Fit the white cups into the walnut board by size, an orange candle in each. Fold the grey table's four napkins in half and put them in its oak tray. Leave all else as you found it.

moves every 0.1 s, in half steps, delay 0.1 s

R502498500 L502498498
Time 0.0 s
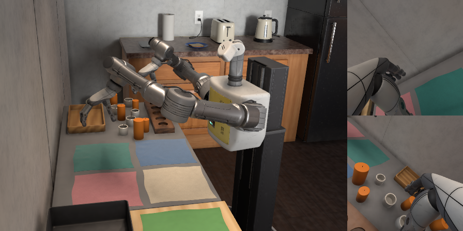C522 R464674746500600500407500462104t509490633i525612635m507613635r489613631e514666826 L424668627500600500593500537104t509510633i525388635m507387635r489387631e506628573

B495500497
L504498500 B484501491
B468503482
B455504475
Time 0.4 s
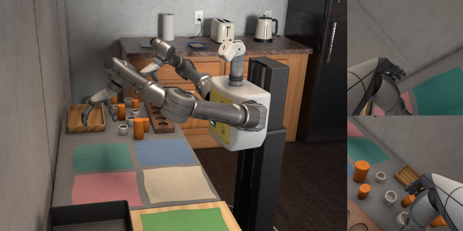C522 R467674749501600500407501464104t509490633i525612635m507613635r489613631e518666827 L426669631501600500593499536104t509510633i525388635m507387635r489387631e508628574

B446505470
B443505468
B445505469
B454504474
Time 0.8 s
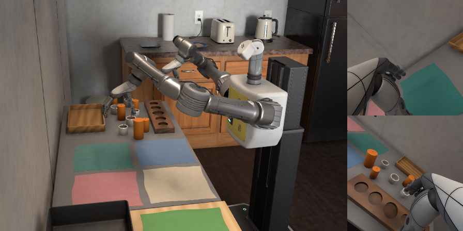C522 R497673766500600500404500472104t509490633i525612635m507613635r489613631e551666838 L445667652500600500596500527104t509510633i525388635m507387635r489387631e519628586

B467503481
B483502490
hold
hold
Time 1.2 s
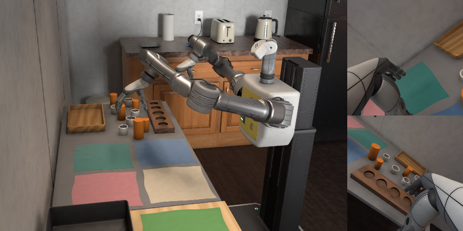C522 R512673773500600500403500477104t509490633i525612635m507613635r489613631e573666844 L455667661500600500597500523104t509510633i525388635m507387635r489387631e528628595

hold
hold
hold
hold
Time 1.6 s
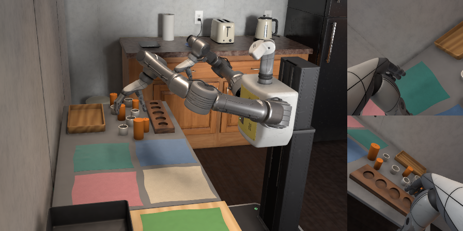C522 R511674773500600500403500477104t509490633i525612635m507613635r489613631e573666843 L454668661500600500597500523104t509510633i525388635m507387635r489387631e527628594

hold
hold
hold
Rr499486501 L504496499
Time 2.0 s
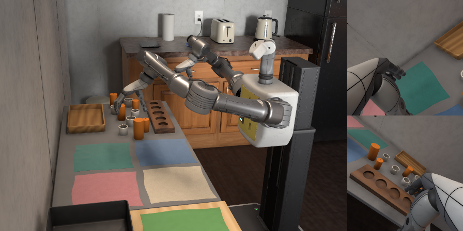C522 R511674773500600500403500477104t509490633i525612635m507613635r489613631e573666843 L454668661500600500597500523104t509510633i525388635m507387635r489387631e528628594

Rr499458493
Ri501500500r500435464
Rr501449445
Rr502475454
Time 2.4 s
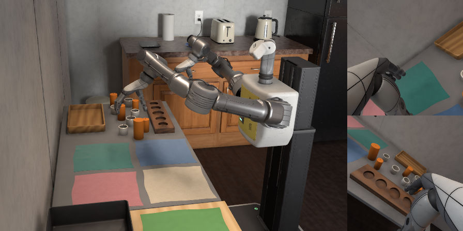C522 R511674773500600500403500477104t509490633i525612635m507613635r488554610e573666843 L454667661500600500597500523104t509510633i525388635m507387635r489387631e528628594

hold
Rr501499493
Rt500503501i500499500m500499500r500501495
R500498498t501506501i500495501m500496500 L507498495
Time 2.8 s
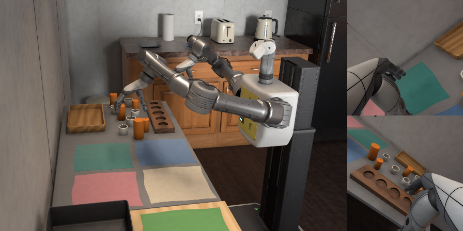C522 R511674773500600500403500477104t509490633i526612635m507613635r490543575e573666843 L454667661500600500597500523104t509510633i525388635m507387635r489387631e528628594

R493500497500502500500t501509500i500492500m500492500 L512498490
R485502495500504500500t502510500i500491500m500490500 L519498482
R476502492500506502500t502510500i500490500m500490500 L528496474
R466504490500508502500t502510500i500490500m500490500 L536494465
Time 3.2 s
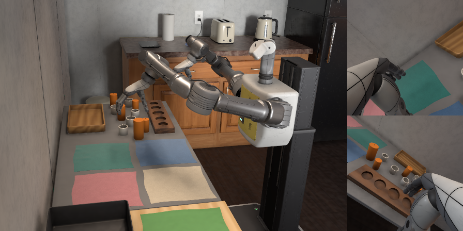C522 R509674772501600500402501479086t510501634i526602635m506603635r489544572e573664843 L457667659500600500597500523104t509510633i525388635m507387635r489387631e529628592

R457506490500510500500t501504500i500495500m500495500 L545494457
R449508487500512500500t501503500i500496500m500495500 L555496447
R440510485500514502500t500503500m500498500r500500499 L562496440
R434510484500516502500t500499500i500501500m501500500 L565494437
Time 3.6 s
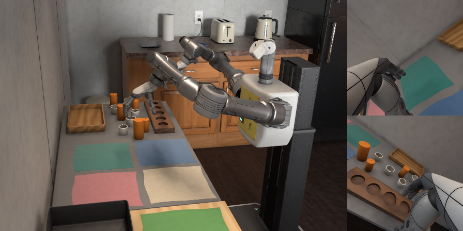C522 R499676770501600500401501486071t512508634i526594636m506595635r489544572e569656842 L466667649499600500597501523104t509510633i525388635m507387635r489387631e535627582

R434510484500516502500t499500500i500501500m500499500 L567494436
R434510486501516504500t500508500i500496500m500495500r500500499 L567494436
R434512486501516504500t500501500i500498500m500498500r500500501 L567494435
R434510484498516502500t500499500r500500501 L567494436
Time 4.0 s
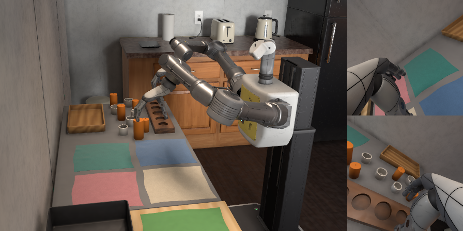C522 R484679767501600501400501498064t512512634i526592636m507592635r489544570e563638838 L480666636499600500597501523104t509510633i525388635m507387635r489387631e547627568

R434510484498516502500m500501500 L567494435
R432510484500516502500e457408433 L567494435
R432512484500516502500e450424430 L567494435
R434512484498516502500 L567494436
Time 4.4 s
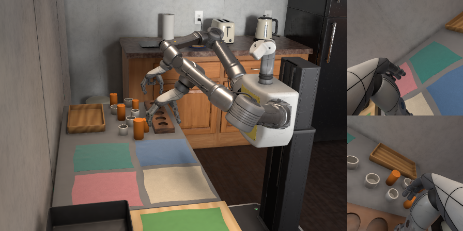C522 R470682764501600501400501509068t512509634i526593636m507593635r489544572e556617825 L494665623499600500597501523104t509510633i525388635m507387635r489387631e562627556

R434510484499516504500 L567494436
R438510485501514504500 L562494442
R444508486500512502500 L556496449
R455508490498510502500 L545494457
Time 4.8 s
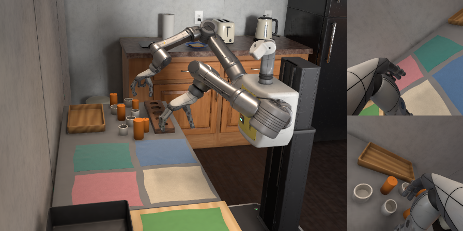C522 R457684761500600500402500519068t512509634i526593636m507593635r489544572e545606811 L505664612499600500597501523104t509510633i525388635m507387635r489387631e580628547

R464506493498508502500 L536496467
R475504495500506502500 L528496476
R483500495500504502500 L519498484500500500500
R491500498 L510498490
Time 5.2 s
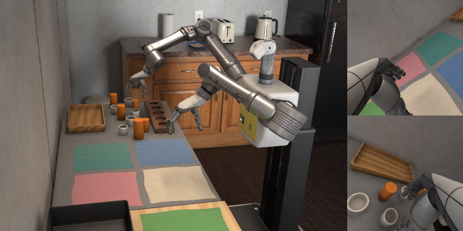C522 R449686759500600500403500525068t512509634i526593636m507593635r489544572e539604803 L513664604500600500597500523104t509510633i525388635m507387635r489387631e593628543

L506498497
hold
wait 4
R504496501 L502498502
hold
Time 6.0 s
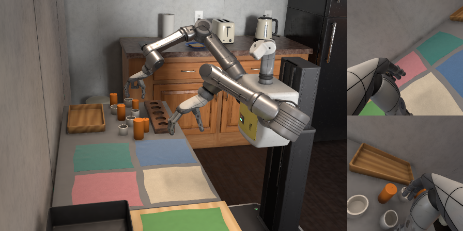C522 R448686759500600500403500526068t512509634i526593636m507593635r489544572e538603802 L514664603500600500597500523104t509510633i525388635m507387635r489387631e595628543

hold
R502498502 L504498499
hold
R502500502500502500500
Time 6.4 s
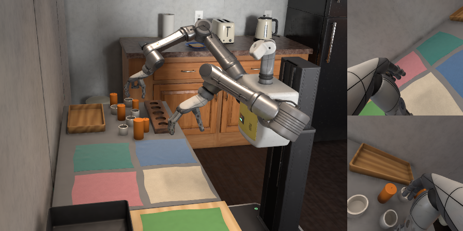C522 R448686759500600500403500525068t512509634i526593636m507593635r489544572e538603802 L514664603500600500597500523104t509510633i525388635m507387635r489387631e595628543

R502506502
R500516502
R499530504
R497540507
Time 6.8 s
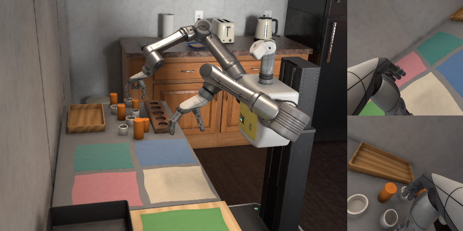C522 R448688760500600500404500526068t512509634i526593636m507593635r489544572e538603802 L514664603500600500597500523104t509510633i525388635m507387635r489387631e595628543

R499546506
R501548504
R501550504
R500550502500500500500e475516486
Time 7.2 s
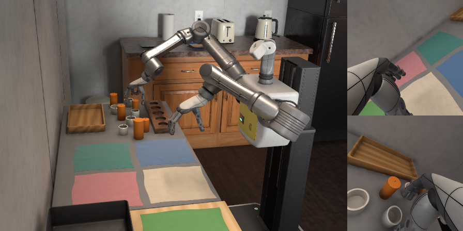C522 R447697761500600500404500526068t512509634i526593636m507593635r489544572e534605800 L514664603500600500597500523104t509510633i525388635m507387635r489387631e595628543

R502548500e476520490
R502542500e477522496
R502530500e484520501
R502516502e489516504
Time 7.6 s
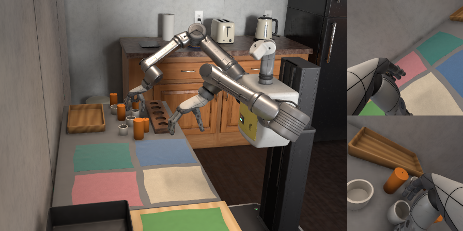C522 R447708761500600500404500526068t512509634i526593636m507593635r489544572e530609798 L514664603500600500597500523104t509510633i525388635m507387635r489387631e595628543

R504506501
hold
hold
hold
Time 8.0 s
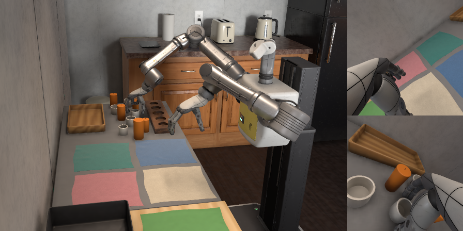C522 R447710761500600500404500526068t512509634i526593636m507593635r489544572e529610799 L514664603500600500597500523104t509510633i525388635m507387635r489387631e595628543

Rt500502500i500498500m500498500
Rt501505500i500496500m500495500
Ri500496500m500495500
Rt501504500i500495500m500495500
Rt501504500i500495500m500495500
Rt501504500i500495500m500495500
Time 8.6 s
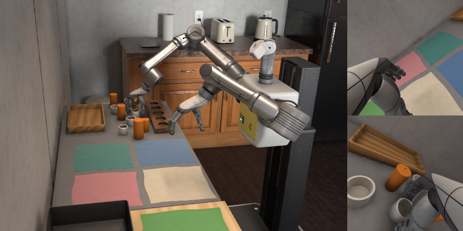C522 R447710761500600500404500526059t512513634i526589636m507588635r489544572e529610799 L514664603500600500597500523104t509510633i525388635m507387635r489387631e595628543

Rt501504500i500495500m500495500
Rt501504500i500495500m500495500
Rt501504500i500495500m500495500
Rt501504500i500494500m501500500
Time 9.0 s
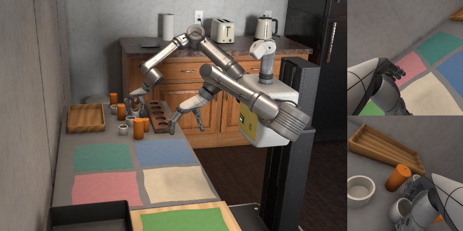C522 R447710761500600500404500526049t513518634i526582636m507582635r489544572e529610799 L514664603500600500597500523104t509510633i525388635m507387635r489387631e595628543

Rt500499500i500494500m500501500
Rt500502500i500499500m500498500
Rt501508499i499497499m500495499r500500498
Rt501515497i499495498m500492498r500500497
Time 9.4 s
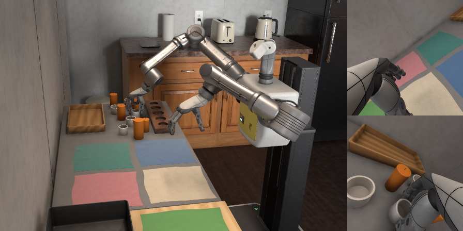C522 R447710761500600500404500526045t513518634i526578636m507580636r489544572e529610799 L514664603500600500597500523104t509510633i525388635m507387635r489387631e595628543

Rt501516497i499493498r500500497
Rt501515498i499492499m499492498r500500497
Rt501514498r500500497
Rt501514498r500500497
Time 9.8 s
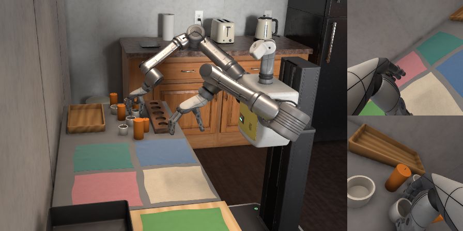C522 R447710761500600500404500526042t514521634i526578635m507579635r489544569e529610799 L514664603500600500597500523104t509510633i525388635m507387635r489387631e595628543

Rt501515497m500493498r500500497
Rt501515497r500501497
R500492500t501515497r500501497
R500484500t501515497r500501497
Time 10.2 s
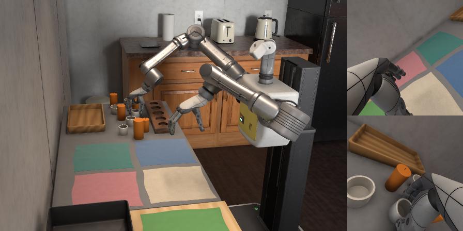C522 R447710761500600500404500526041t514521634i525578636m506578635r489544564e529610799 L514664603500600500597500523104t509510633i525388635m507387635r489387631e595628543

R502474500t501515497
R502464502t501515497r500501498
R504454501t500515497
R502444502t500515497r500501499
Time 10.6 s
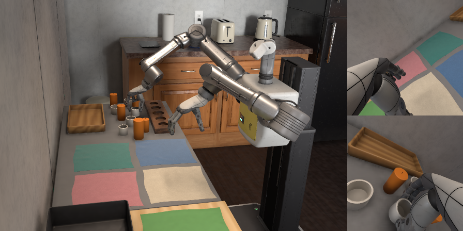C522 R447706761500600500404500526041t514521634i525578636m507578635r489545561e531609800 L514664603500600500597500523104t509510633i525388635m507387635r489387631e595628543

R504436501t500515497
R508432509500498500500t500515497
R517442523500492500500t500515497
R526458540500486500500t500515497 L502498502
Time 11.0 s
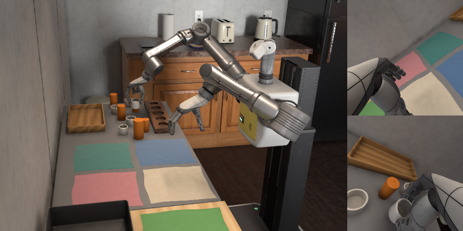C522 R448693762500600500403500526041t514521634i525578636m507578635r489546560e536607804 L514664603500600500597500523104t509510633i525388635m507387635r489387631e595628543

R532478551500484500500t500515497
R533492555498482498500t500515497
R533498555500482498500t500515497
R535498555500482500500t500515497
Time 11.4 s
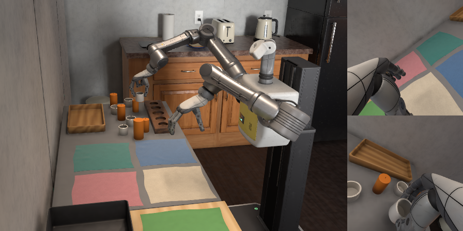C522 R453688770500600500401500517041t514521634i525578636m507578635r489546560e547613817 L515663603500600500597500523104t509510633i525388635m507387635r489387631e595628543

R537498554500482500500t500515497
R537498556500482500500t500515497
R535498555500482500500t500515497
R535498555500482500500t500515497
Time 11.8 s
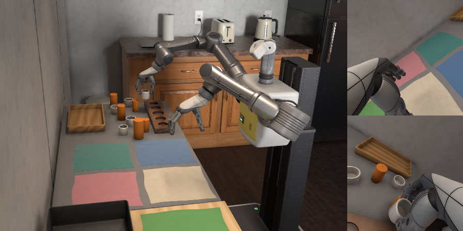C522 R460687783500600500400500502041t514521634i525578636m507578635r489546560e558626831 L514664603500600500597500523104t509510633i525388635m507387635r489387631e595628543

R535498555502482498500t500515497
R534502553502482498500t499515497e542562529
R531510547500484500500t499515497
R528522540500488500500t499515497
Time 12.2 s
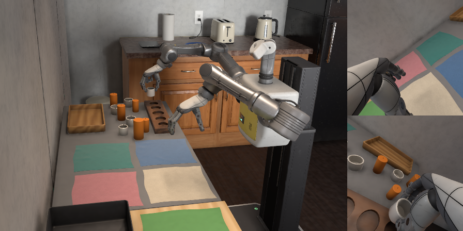C522 R467688794500600500401500488041t514521634i525578636m507578635r489546560e568642840 L514664603500600500597500523104t509510633i525388635m507387635r489387631e595628543

R517536523500492500500t499515497
R508544509t499515497
R504540501t499515497
R504532499t499515497
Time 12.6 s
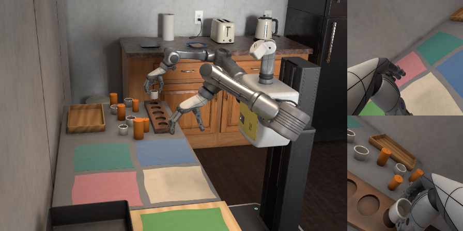C522 R471695800500600500402500482041t514521634i525578636m507578635r489546560e573650842 L514663603500600500597500523104t509510633i525388635m507387635r489387631e595628543

R504522499t499515497
R502512500t499515497
Rt499515497
R502498498t499515497
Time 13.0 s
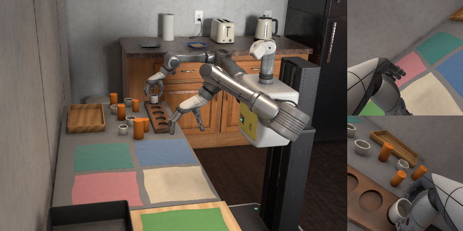C522 R471701800500600500402500482041t514521634i525578636m507578635r489546560e573651843 L514663603500600500597500523104t509510633i525388635m507387635r489387631e595628543

Rt499515497
Rt499515497
Rt499515497
Rt499515497
Rt499515497
Rt498515497
Rt498515497
Rt498515497
Rt498515497
Rt498515497
R502500498t498515497
R502502498t498515497
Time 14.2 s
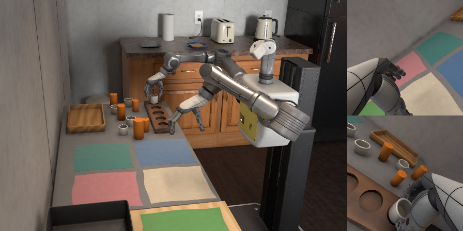C522 R471701800500600500402500482041t514521634i525578636m507578635r489546560e573651843 L514663603500600500597500523104t509510633i525388635m507387635r489387631e595628543

R504506497t498515497
R504510499t498515497
R502514500t498514497
R502516500t498514497e495488497
